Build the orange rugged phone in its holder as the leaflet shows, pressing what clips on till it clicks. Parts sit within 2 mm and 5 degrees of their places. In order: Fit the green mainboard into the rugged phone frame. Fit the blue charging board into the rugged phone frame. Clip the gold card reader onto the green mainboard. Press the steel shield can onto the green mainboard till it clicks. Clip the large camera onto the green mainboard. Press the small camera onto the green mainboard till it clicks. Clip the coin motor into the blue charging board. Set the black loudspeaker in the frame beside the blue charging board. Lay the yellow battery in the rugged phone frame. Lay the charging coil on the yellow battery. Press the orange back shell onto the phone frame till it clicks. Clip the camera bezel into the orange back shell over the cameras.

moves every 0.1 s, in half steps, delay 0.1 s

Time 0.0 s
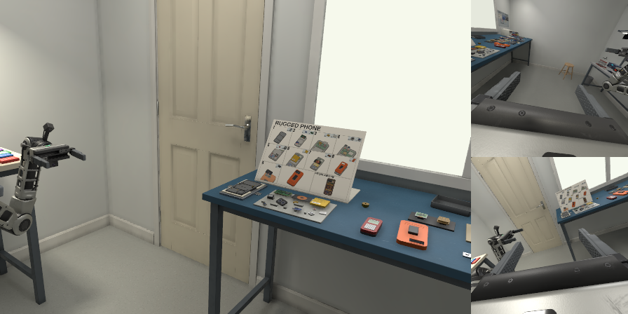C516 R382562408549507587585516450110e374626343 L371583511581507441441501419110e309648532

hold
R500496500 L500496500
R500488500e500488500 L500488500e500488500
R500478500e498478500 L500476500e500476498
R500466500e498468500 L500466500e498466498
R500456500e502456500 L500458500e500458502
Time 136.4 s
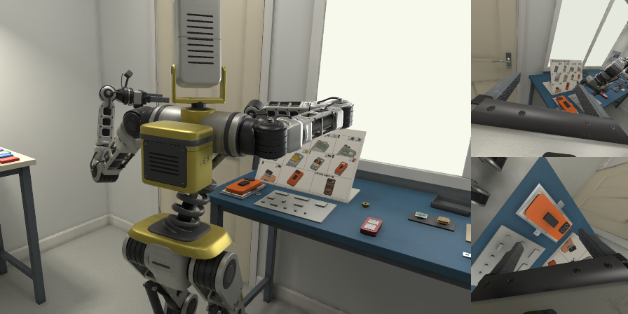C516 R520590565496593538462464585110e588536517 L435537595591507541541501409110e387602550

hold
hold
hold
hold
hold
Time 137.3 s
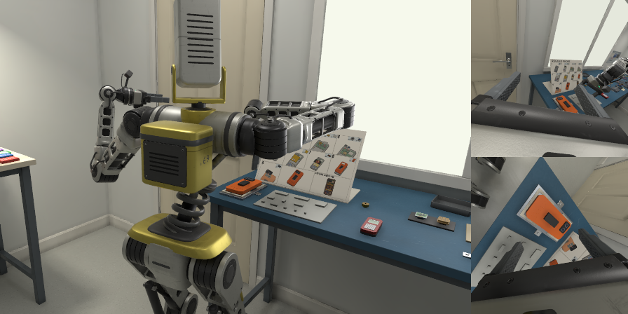C516 R520590565496592538463463585110e589536516 L435537595591507541541501409110e387602550

done
